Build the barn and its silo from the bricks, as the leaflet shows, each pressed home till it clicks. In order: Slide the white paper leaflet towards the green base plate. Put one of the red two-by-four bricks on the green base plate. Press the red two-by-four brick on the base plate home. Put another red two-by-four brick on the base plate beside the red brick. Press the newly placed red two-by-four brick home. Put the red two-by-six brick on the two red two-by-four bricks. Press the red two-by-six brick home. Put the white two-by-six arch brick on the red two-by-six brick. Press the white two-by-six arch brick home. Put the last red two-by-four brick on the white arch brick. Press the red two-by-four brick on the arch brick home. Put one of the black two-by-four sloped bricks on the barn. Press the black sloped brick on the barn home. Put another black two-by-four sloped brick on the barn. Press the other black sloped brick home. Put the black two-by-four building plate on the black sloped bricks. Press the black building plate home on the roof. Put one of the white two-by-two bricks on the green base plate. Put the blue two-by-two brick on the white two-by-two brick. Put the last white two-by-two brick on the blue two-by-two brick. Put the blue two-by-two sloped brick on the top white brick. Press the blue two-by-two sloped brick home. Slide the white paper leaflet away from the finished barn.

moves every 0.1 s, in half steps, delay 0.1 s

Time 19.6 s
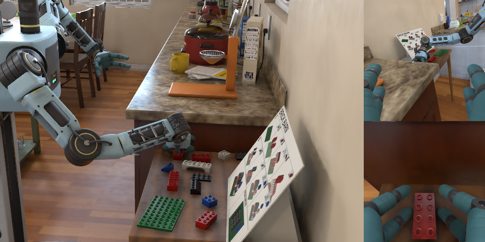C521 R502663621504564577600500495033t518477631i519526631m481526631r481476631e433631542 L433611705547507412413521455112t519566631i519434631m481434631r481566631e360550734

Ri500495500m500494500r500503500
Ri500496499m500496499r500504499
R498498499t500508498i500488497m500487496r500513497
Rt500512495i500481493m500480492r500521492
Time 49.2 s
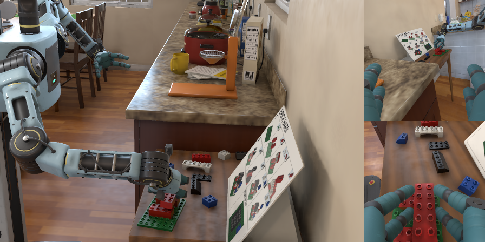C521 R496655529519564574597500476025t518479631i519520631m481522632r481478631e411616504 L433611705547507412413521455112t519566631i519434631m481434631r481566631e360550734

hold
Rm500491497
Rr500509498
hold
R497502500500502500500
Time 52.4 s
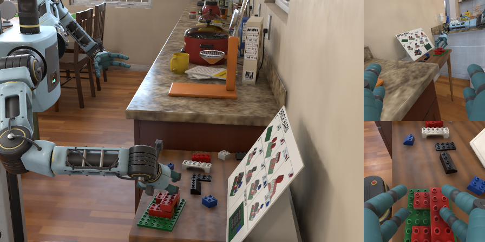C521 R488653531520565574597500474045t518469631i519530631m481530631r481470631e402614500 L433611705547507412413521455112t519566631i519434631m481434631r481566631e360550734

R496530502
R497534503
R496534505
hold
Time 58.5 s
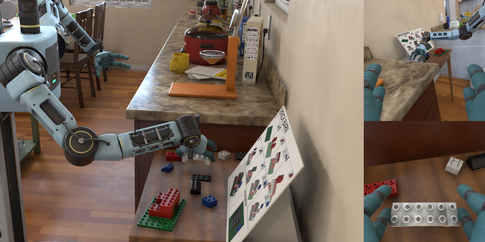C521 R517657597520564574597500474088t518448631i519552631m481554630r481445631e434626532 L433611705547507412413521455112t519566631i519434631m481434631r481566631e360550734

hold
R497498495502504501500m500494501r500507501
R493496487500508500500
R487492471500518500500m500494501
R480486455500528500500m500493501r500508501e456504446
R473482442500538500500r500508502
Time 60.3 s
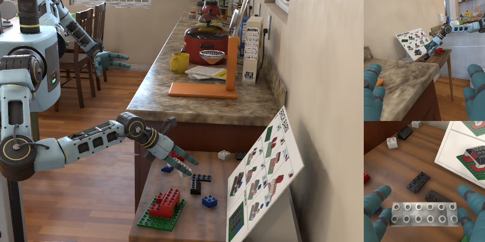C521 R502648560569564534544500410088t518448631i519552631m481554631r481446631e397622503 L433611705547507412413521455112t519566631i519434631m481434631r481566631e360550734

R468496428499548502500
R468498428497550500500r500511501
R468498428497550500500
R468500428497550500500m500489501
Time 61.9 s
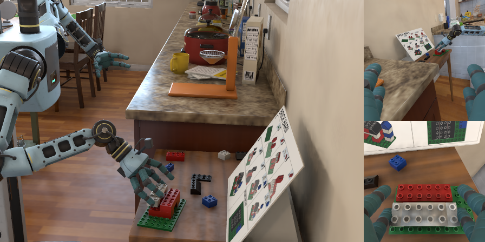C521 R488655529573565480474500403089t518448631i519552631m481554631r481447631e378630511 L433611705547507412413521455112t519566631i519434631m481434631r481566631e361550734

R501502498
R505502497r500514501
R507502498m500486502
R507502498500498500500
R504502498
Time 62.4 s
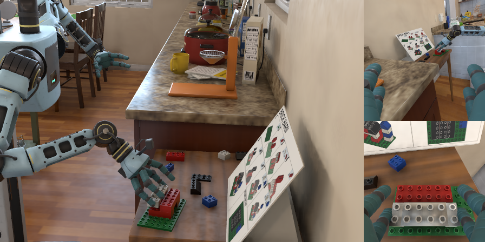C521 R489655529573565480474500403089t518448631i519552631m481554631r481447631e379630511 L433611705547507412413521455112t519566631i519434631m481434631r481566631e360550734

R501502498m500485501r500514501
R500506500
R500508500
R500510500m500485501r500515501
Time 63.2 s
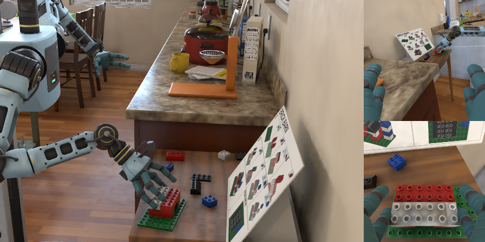C521 R490657529574565481475500403103t518440631i519559631m481554633r481445633e379631511 L432611705547507412413521455112t519566631i519434631m481434631r481566631e361550734

Rm500501501r500500501
Rm500502500r500499500
Rm500502499r500499499
Rm500503499r500498499
Rm500503499r500498499
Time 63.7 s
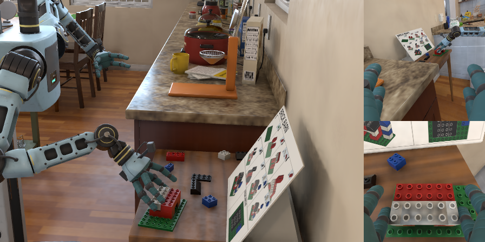C521 R490657528573565481475500403109t518437631i519562631m481558633r481442633e379631511 L433611705547507412413521455112t519566631i519434631m481434631r481566631e360550734

Rm500504498r500497499
Rm500504498r500497499
hold
Rr500498499
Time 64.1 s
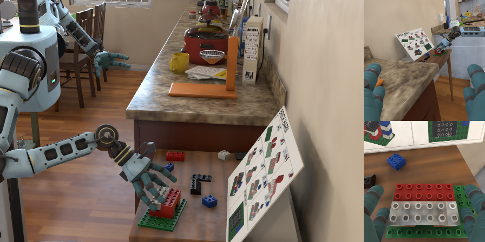C521 R490657528574565481475500403109t518437631i519562631m481562631r481439632e379631511 L433611705547507412413521455112t519566631i519434631m481434631r481566631e360550734

R500492500
R500480500
R498470493e503488487
R492464481e497482482
R489470460e482476480
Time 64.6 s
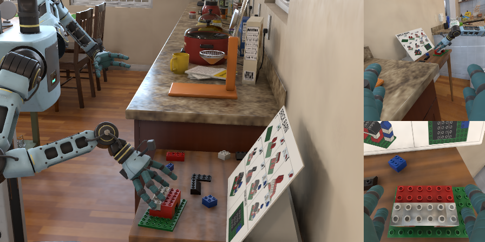C521 R490654528574565481475499403109t518437631i519562631m481563631r481438631e379629510 L433611705547507412413521455112t519566631i519434631m481434631r481566631e361550734

R482480436501500498500e465472482
R481494425e457472486
R478504428e456478490
R484514446e468488498
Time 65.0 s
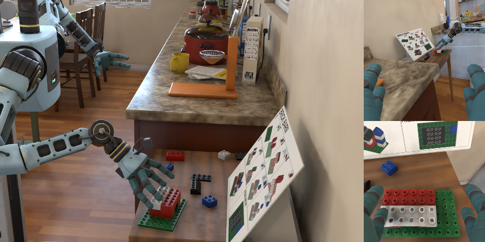C521 R487651518574565482475501403109t518437631i519562631m481563631r481438631e373625507 L433611705547507412413521455112t519566631i519434631m481434631r481566631e361550734

R491522470498500499500e479498504
R496530486e489504507
R498532496e495508509
R500536497e498510509
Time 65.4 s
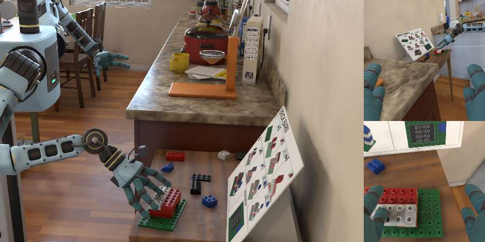C521 R486654513575564482475501403109t518437631i519562631m481563631r481436631e370625508 L432611705547507412413521455112t519566631i519434631m481434631r481566631e361550734

R503538497e502510507
R504540498e505510507
R507540498r500503501e506508505
R506530499e509506502
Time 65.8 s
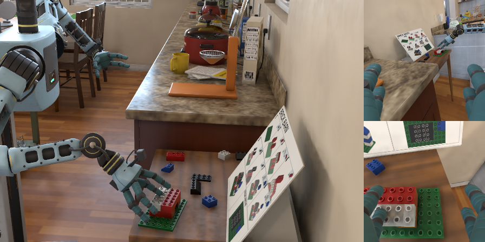C521 R486655513576563484475506403109t518437631i519562631m481563631r481436630e370625508 L432611705547507412413521455112t519566631i519434631m481434631r481566631e361550734

R503508500e508500496
R502488501r500504502e508498494
R500466503r500504502e509494492
R502456517r500504502e516496493
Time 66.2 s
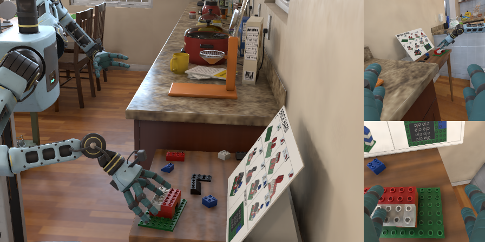C521 R486655513575565484476504403109t518437631i519562631m481563631r481436630e370624507 L432611705547507412413521455112t519566631i519434631m481434631r481566631e360550734

R509460543r500502501e531502494
R514474565r500499500e542512498
R518486576e550518505
R517492565e543516507
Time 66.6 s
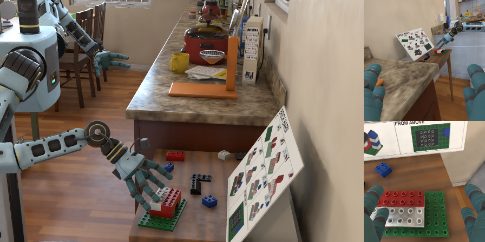C521 R488649520574564481475500403109t518437631i519562631m481563631r481439632e376626507 L432611705547507412413521455112t519566631i519434631m481434631r481566631e360550734

R510496542e526510506
Re512504502
hold
hold
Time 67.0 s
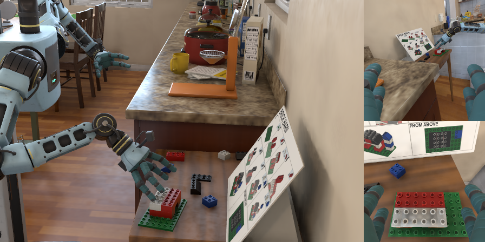C521 R490648527574564481475500403109t518437631i519562631m481563631r481438632e380627508 L433611705547507412413521455112t519566631i519434631m481434631r481566631e360550734

hold
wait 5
R506500515t500512500i500488500m500488500r500511499
R513500534500498500500
R525498567500494500500t500511500i500489500m500489500r500510500
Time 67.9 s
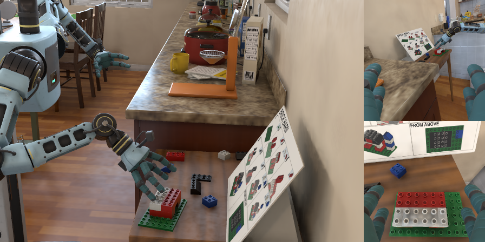C521 R490648528574564481475500403097t518444631i519557632m481557632r481443632e382628508 L433611705547507412413521455112t519566631i519434631m481434631r481566631e360550734

R537496594500492500500t500511500i500489500m500490500r500511500
R545494616500488500500t500512500i500489500m500489500r500512500e588536541
R550492628501488498500t500511500i500489500m500489500r500511500e594538556
R550492631501486498500t500511500i500489500m500489500r500511500e595536567
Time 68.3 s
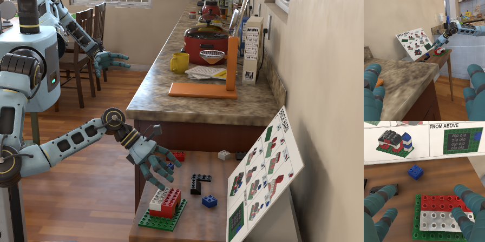C521 R496648543575564484479499402070t518458631i519544631m481545632r481456631e395634514 L433611705547507412413521455112t519566631i519434631m481434631r481566631e360550734

R551494634501486498500t500506500i500489500m500489500r500511500e592534577
R551496634501486498500t500505500i500496500m500490500r500505500e587528583
R551500634503486500500t500504500i500495500m500495500r500505500e580522588
R551506634503486500500i500496499m500497499r500504499e573514591
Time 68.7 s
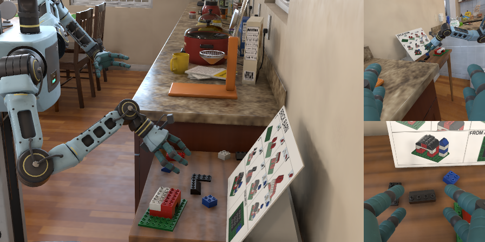C521 R505647565576564489486499401052t518466631i519535631m481533632r481466631e410639528 L433611705547507412413521455112t519566631i519434631m481434631r481566631e360550734

R549512633500486500500t500509498i500485497m500487497r500515497e568508591
R549514633501486498500t500503499i500495499m500494499r500505499e562502592
R549516633501486498500t500499500i500501500m500501500r500499500e559496592
R549516630501486498500i500505501e555490591
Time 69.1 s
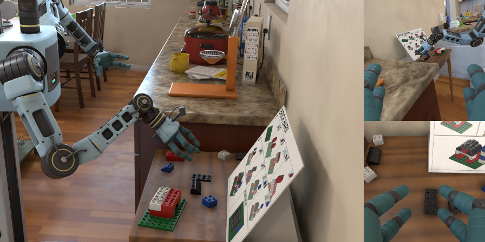C521 R514649587576564494493499400037t518473630i519526630m481525630r481474630e421640543 L433611705547507412413521455112t519566631i519434631m481434631r481566631e360550734

R547516623501486498500m500505501r500496501e550484587
R537514600
R526510573503492500500
R513506541
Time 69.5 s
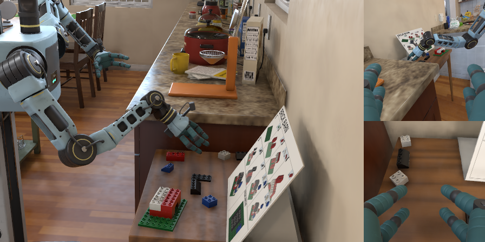C521 R522652607577564499499499400044t518469631i519530631m481530631r481470631e428637556 L433611705547507412413521455112t519566631i519434631m481434631r481566631e360550734

hold
hold
hold
hold
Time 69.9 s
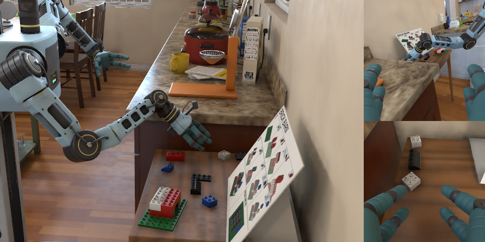C521 R523653611577564501501500400044t518469631i519530631m481530631r481469631e429637558 L433611705547507412413521455112t519566631i519434631m481434631r481566631e360550734

R487496500
R472494500
R446490503500498500500
R424490505e467522483
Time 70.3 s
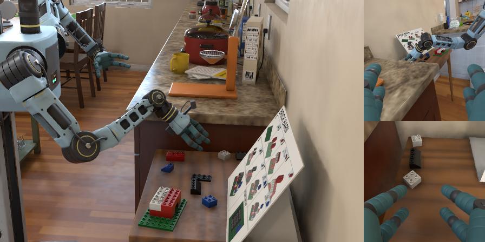C521 R519652611577564501501500400044t518469631i519530631m481530631r481469631e427638557 L433611705547507412413521455112t519566631i519434631m481434631r481566631e360550734

R407496507e460524480
R404502507
R418506506
R441508503
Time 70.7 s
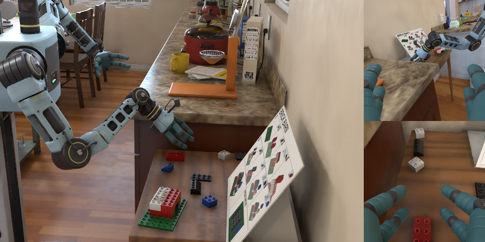C521 R505651613577564502502500400045t518469631i519530631m481530631r481469631e420642554 L433611705547507412413521455112t519566631i519434631m481434631r481566631e360550734

R466506501
hold
hold
hold
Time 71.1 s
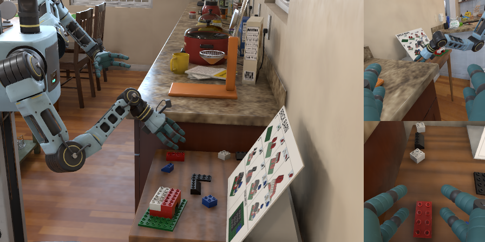C521 R501652613577564501502500400045t518469631i519530631m481530631r481469631e417643553 L433611705547507412413521455112t519566631i519434631m481434631r481566631e360550734

R497512500500504500500
R496526502500506500500
R496544502500508500500
R496554502500508500500
R496550499e492504501
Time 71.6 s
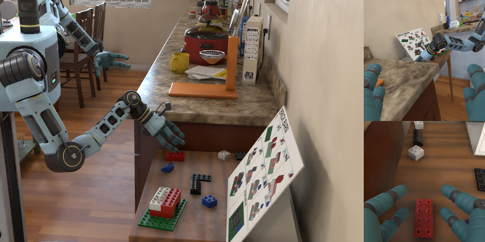C521 R501657613577564499498500400045t518469631i519530631m481530631r481469631e415644554 L433611705547507412413521455112t519566631i519434631m481434631r481566631e360550734

R496536499t500506500i500495500m500495500r500506500
R498520499t500510500r500510500
R498510499t500505500m500495500r500505500
R500504497t500505500i500495500m500495500r500505500
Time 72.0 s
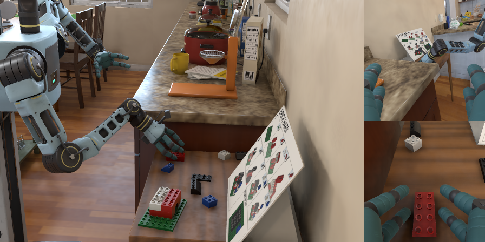C521 R500663613577564497497500400034t518476631i519527631m481527631r481475631e415645554 L433611705547507412413521455112t519566631i519434631m481434631r481566631e360550734

Ri500495500m500495500r500503500
Rm500495500
R498500499t500503499i500495499m500494498r500506498
Rt500508497i500489496m500487495r500514495
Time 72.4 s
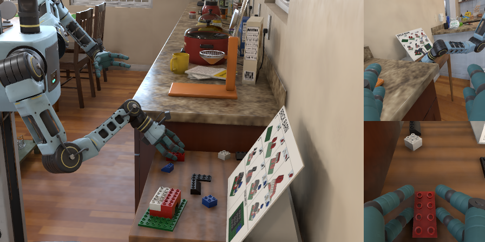C521 R500664613577564497497500400026t518479631i519522631m481523631r481477631e415645554 L433611705547507412413521455112t519566631i519434631m481434631r481566631e360550734

R498498499t500500501i500499500m500498500r500502500
R498488499t500498501m500498500
R498476499
R498464499m500497500r500503500
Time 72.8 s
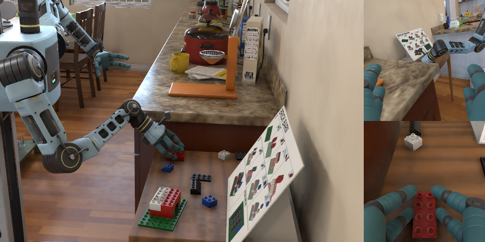C521 R500663613577564497497500400022t518481631i519519630m481523631r481477631e415645554 L433611705547507412413521455112t519566631i519434631m481434631r481566631e360550734

R498458499t500499500m500496500
R498466499
Rr500504499
Rm500495499
